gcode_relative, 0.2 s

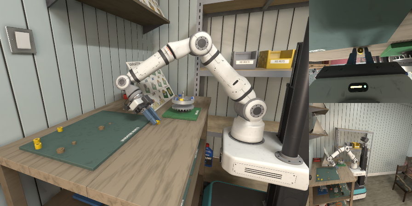R 453 265 856, -71 9 -70, -12 -99 0, 24. Base. Camera 199 888 1117, 37 -89 -26, -93 -38 -2

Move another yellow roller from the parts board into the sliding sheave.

G91 G1 X0.2 Y0.4 Z11.0 A-1.0 B-0.1 C-0.9 S23.9
